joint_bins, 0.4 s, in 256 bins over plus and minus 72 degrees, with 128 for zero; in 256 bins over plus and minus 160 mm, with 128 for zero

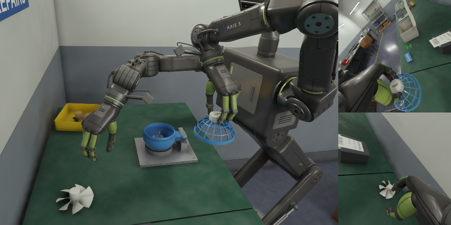R joints 87 14 -79 74 61 -64 36, 618 30 921, 8 3 -100, 88 46 8, 44, tips 15 17 125, 23 77 126, 6 76 126, -10 40 66, -22 39 59. L joints 150 16 -121 115 135 -102 167, 312 139 1039, 0 0 -100, 11 -99 0, 33, tips 15 -23 124, 24 -71 125, 5 -71 125, -10 -43 56, -22 -42 51. Torso joints 317. Camera 755 671 1381, -43 -78 -45, -89 45 6

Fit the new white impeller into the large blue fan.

126 103 132 74 142 145 87 117 128 128 128 128 128 128 128 128 128 128 128 128 128 128 128 128 128 128 128 128 128 128 50 128 128 128 128 128 128 128 128 128 128 128 128 128 128 128 129
